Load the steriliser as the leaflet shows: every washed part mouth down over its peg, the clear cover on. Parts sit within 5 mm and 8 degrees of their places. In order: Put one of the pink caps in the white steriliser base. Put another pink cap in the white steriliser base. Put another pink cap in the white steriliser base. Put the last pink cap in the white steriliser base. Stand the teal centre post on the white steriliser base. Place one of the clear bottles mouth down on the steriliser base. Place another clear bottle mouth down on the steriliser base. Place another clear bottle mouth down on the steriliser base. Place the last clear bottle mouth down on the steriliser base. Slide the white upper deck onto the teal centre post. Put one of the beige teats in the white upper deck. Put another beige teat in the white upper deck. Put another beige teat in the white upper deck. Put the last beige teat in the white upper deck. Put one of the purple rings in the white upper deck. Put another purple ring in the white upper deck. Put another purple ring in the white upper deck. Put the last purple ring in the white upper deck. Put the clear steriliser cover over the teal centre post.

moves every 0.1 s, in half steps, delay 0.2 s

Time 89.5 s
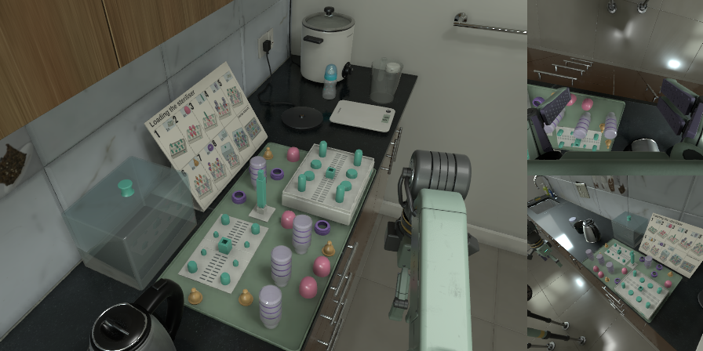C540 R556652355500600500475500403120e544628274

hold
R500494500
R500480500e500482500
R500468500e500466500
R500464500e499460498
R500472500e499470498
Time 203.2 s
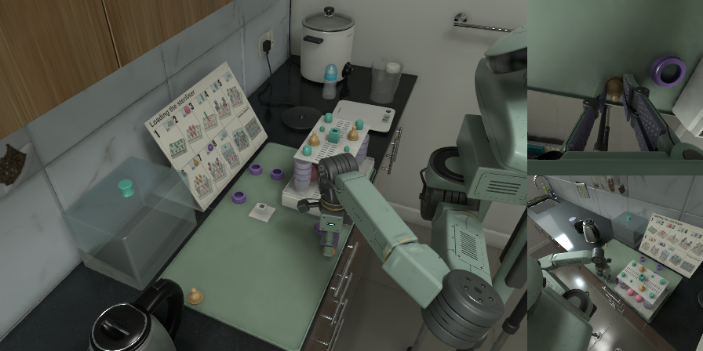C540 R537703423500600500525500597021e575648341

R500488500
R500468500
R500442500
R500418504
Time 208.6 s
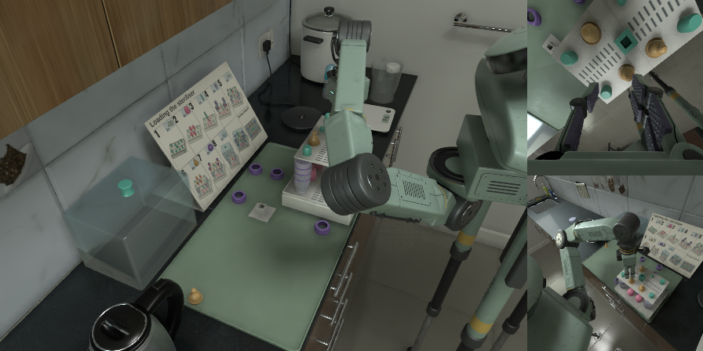C540 R544646465501600498594500534049e537622384

R419518430493516499500e531508447
R418522428491518500500e537500451
R416526429491520500500e533502460
R417532431493522499500e527506465
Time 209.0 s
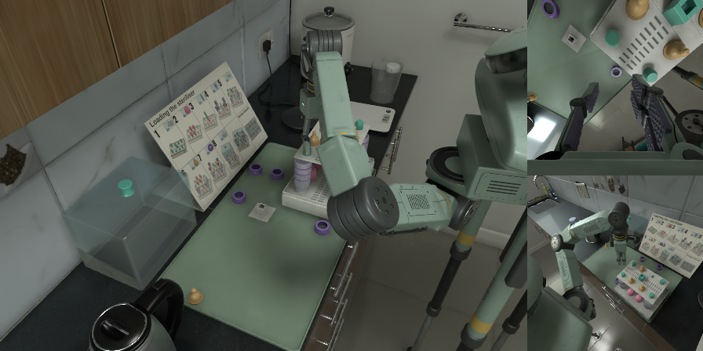C540 R527649450502600494597500523049e542626374

R421534434494520501500e519510472
R420536432492520502500e513512477
R421536434491522500500e516502483
R421538434492522502500e518498483
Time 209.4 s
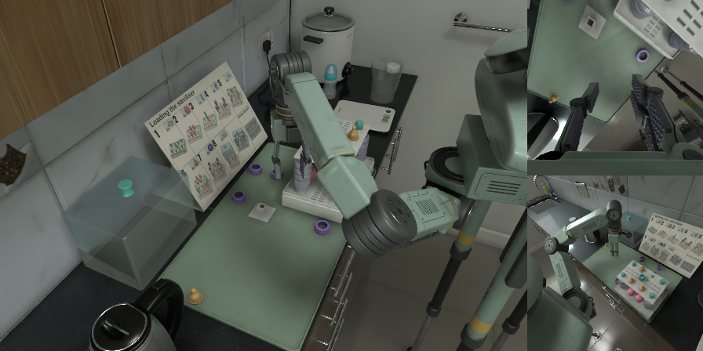C540 R509656435501599489600499508049e546628367

R423538433490522503500e507510487
R421540434490522503500e504508491
R422542435492522502500e506500494
R422540435493522504500e500508496
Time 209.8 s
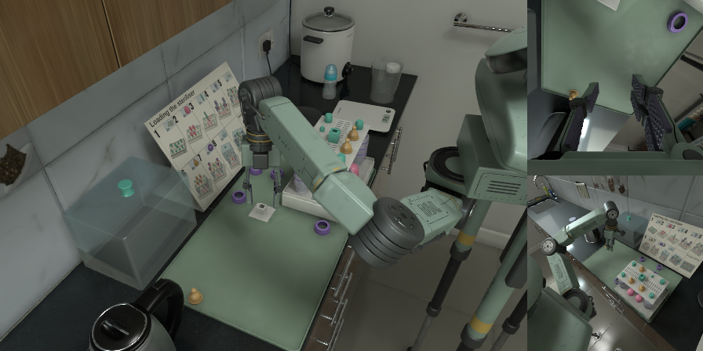C540 R492664421499598483600499491049e548630365

R421540434493520504500
R421542434493520504500
R420544436493518504500
R422546435493518504500
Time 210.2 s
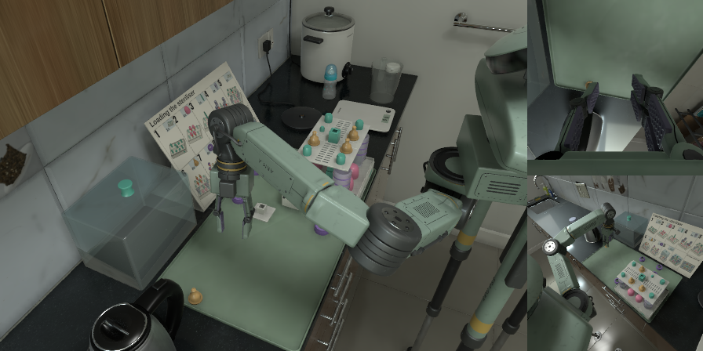C540 R473674405495597478597499475049e546633364

R428550441493516504500
R434556445494514506500
R448556458496510505500
R469550476497506504500
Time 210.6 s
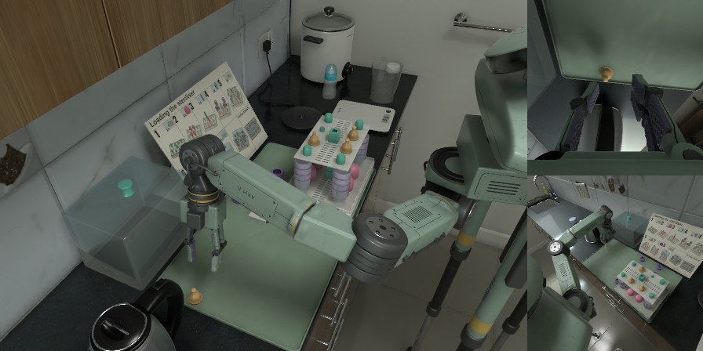C540 R458685392491596475594500465049e542639365

R485534492
hold
hold
R500500500
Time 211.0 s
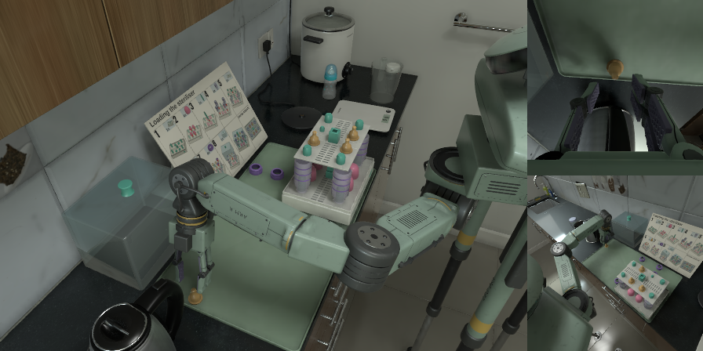C540 R455691390490596475593500463049e541643364

hold
R500508500
R500520500500502500500
R500536500
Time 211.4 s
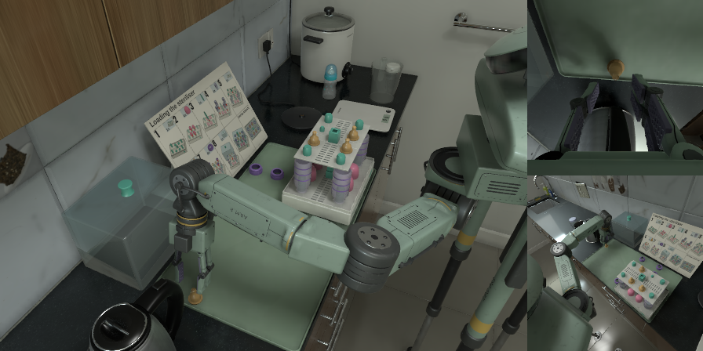C540 R455692390489596475593501463049e541643364

R500546500
R500544500
R500534500
R500522500
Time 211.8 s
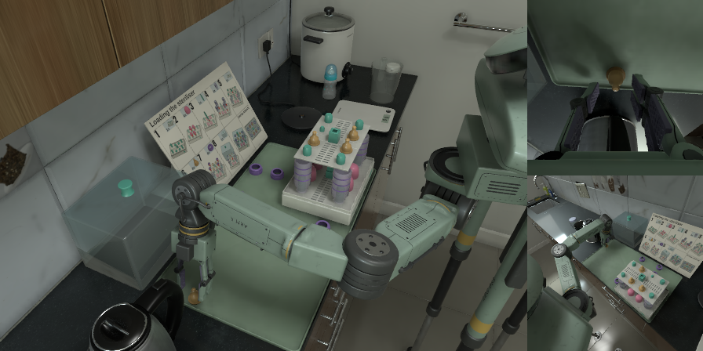C540 R455700390489596475593500463049e541647363

R500510500
hold
hold
R500500500500500500466
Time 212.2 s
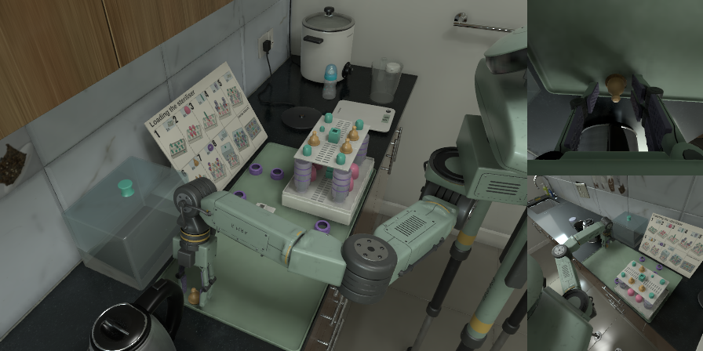C540 R455703390489596475593501463049e541649362

hold
hold
hold
hold
hold
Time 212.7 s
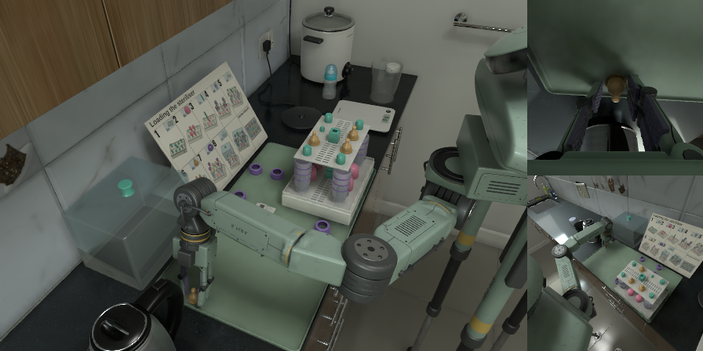C540 R455703390489596475593500463025e541649362

hold
hold
R500496500
R500478500
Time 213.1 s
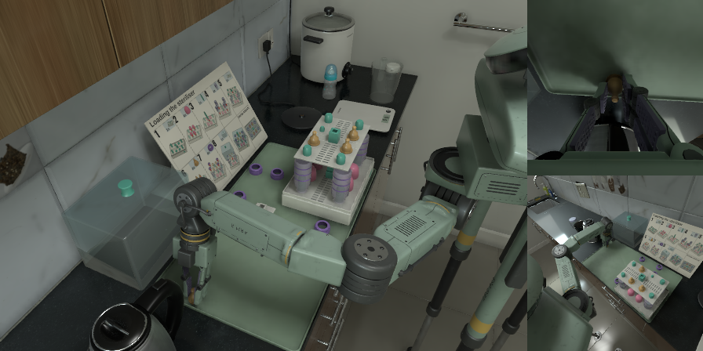C540 R455703390489596475593500463019e541649362

R502454504
R511428512499502498500
R521414527499506498500
R533414544500510500500
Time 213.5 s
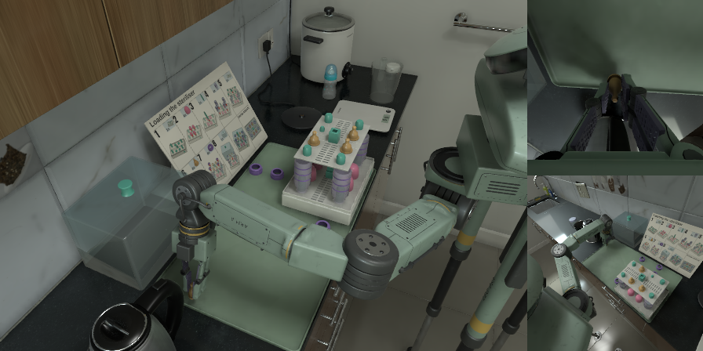C540 R456694391489596474593500462018e542644363

R544424556500516500500
R551436566500520500500
R557446572501522497500
R561454576501524497500e506480503
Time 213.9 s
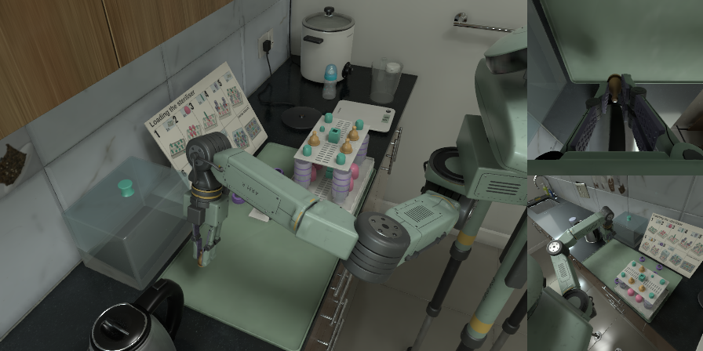C540 R467675405485596476587501450018e545635364

R564458581499526498500
R563464579501526497500
R563462584502528499500
R562462582502530499500
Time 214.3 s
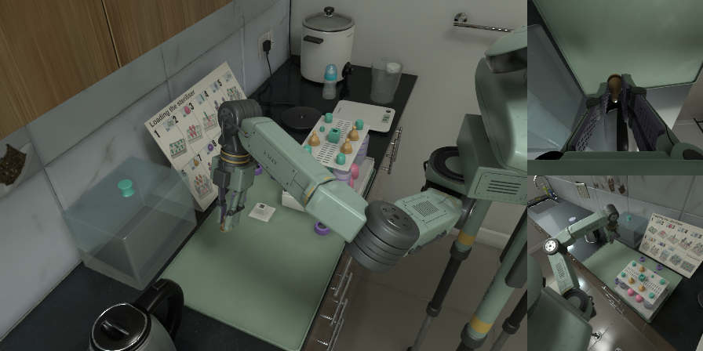C540 R479667420482596478577500436018e546630366

R564464581501530497500
R564464581501530497500
R562464582502530499500
R562466582500530500500
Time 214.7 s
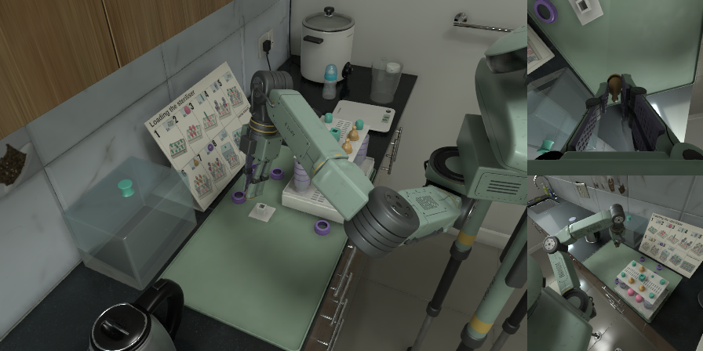C540 R493659437478596483561500421018e545625370

R562468582499530498500
R565468583501530497500
R566468585502530499500
R566472585502530499500
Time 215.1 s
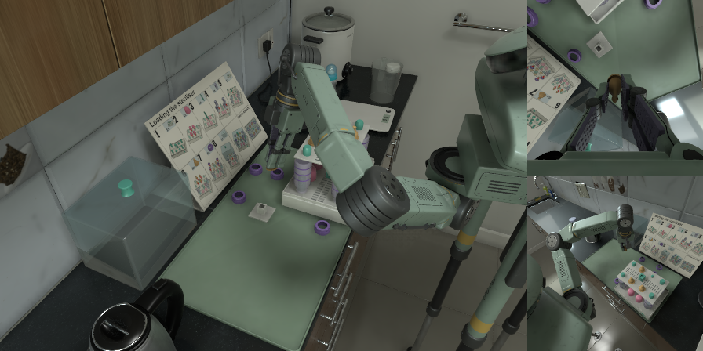C540 R508651457474596489539500408018e542620378

R566474585502528499500
R566478585500526500500
R567480587500526500500
R566486585501524497500e475492575
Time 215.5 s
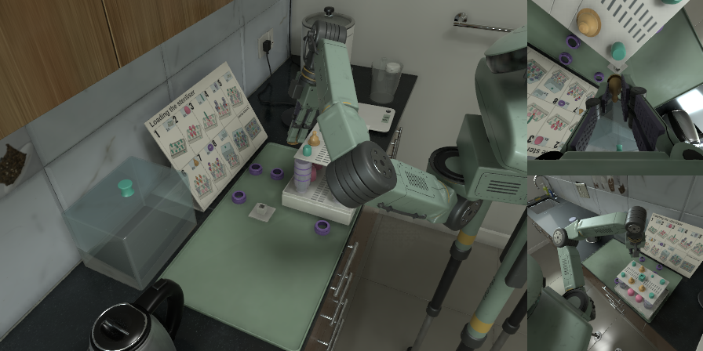C540 R521646473472596493522500402018e539614391

R566494585501522497500e469502582
R560510577502518499500e473506576
R551524566502514499500e480508563
R533534541502510499500e475524546
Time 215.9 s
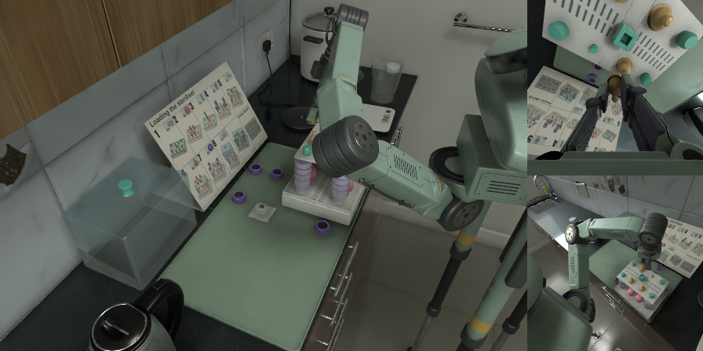C540 R535645491472596497506499400018e534613407

R515536519500506500500e470536528
R504524507e478528514
hold
hold
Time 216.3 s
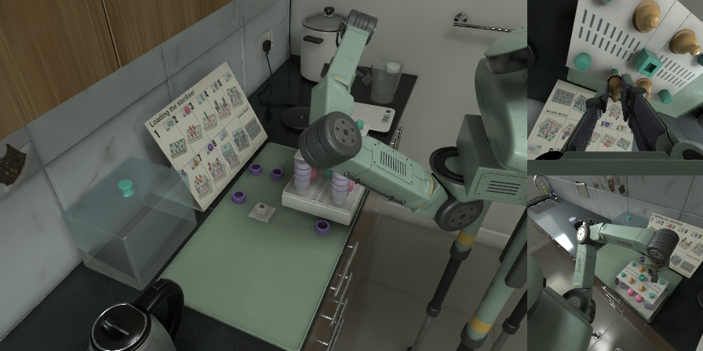C540 R540651497473596499501499400018e529618415

hold
R499512498
R500524500
R498528501
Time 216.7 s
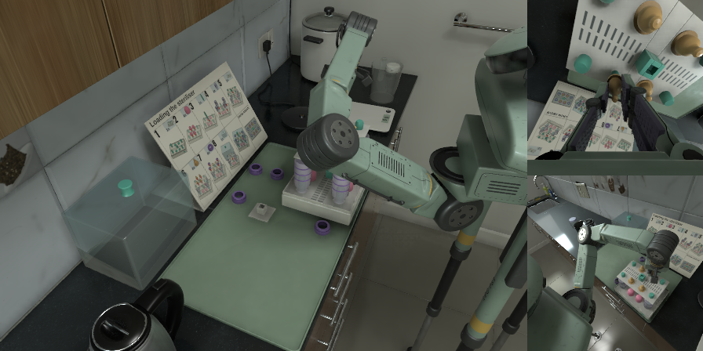C540 R540652496472596499501499400018e529618415

R500526500
R500516500
R500504500
hold
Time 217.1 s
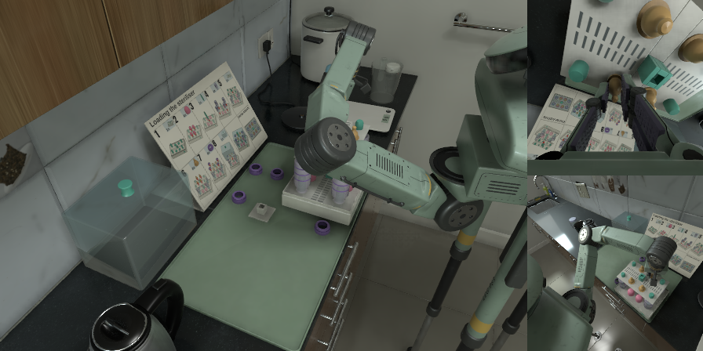C540 R540657497472596499501499400018e528620414

hold
R500500500500500500522
hold
hold
hold
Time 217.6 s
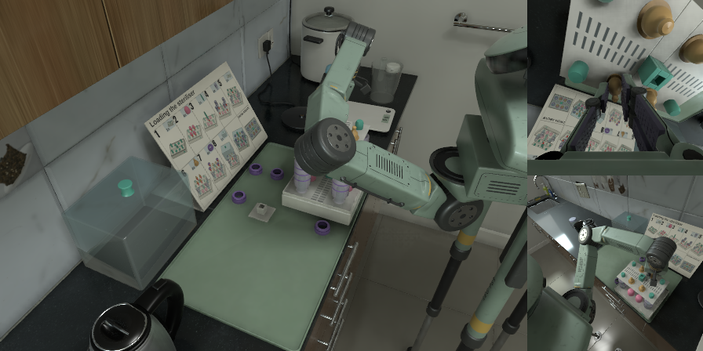C540 R540657497472596499501499400024e528620414

hold
hold
R500488500
R500468500502500499500
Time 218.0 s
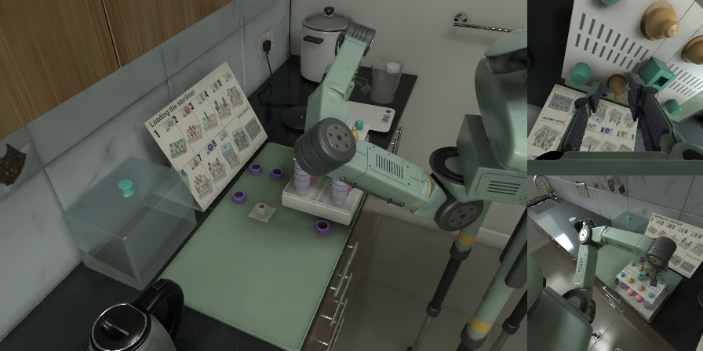C540 R540657497472596499501499400040e528620414

R489458501502498499500
R467462502501496497500
R445480507501494493500
R428504509501490488500
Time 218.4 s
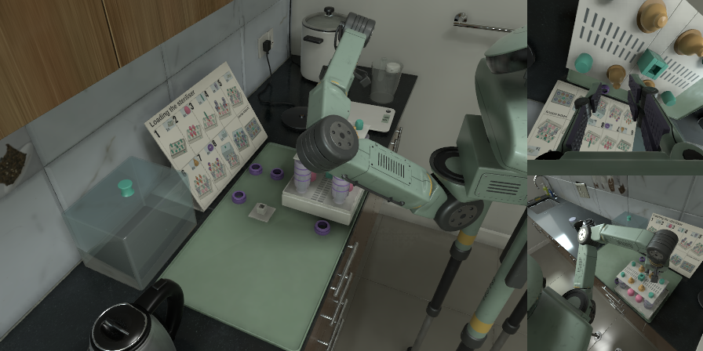C540 R537650497474596500503500400040e529619414

R421532509500488487500
R421558509501486486500
R430578508503484485500
R439592508503482485500
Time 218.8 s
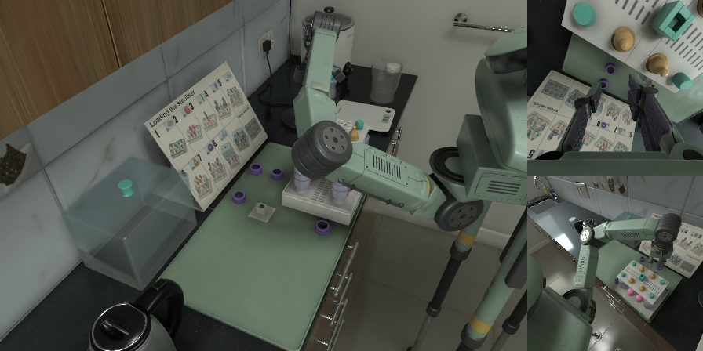C540 R519658499485599498513500401040e525625415

R449598507503484485500
R460602506504484486500
R472602504505488488500
R483602502503492494500
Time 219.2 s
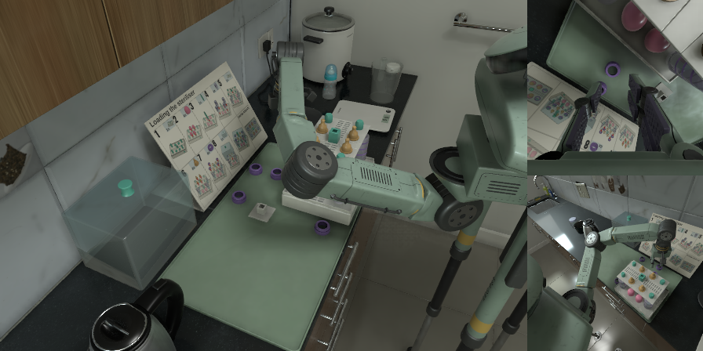C540 R509676500496600499524500403040e519638414

R491590500503496496500
R497564499
R500536500500500500500
hold
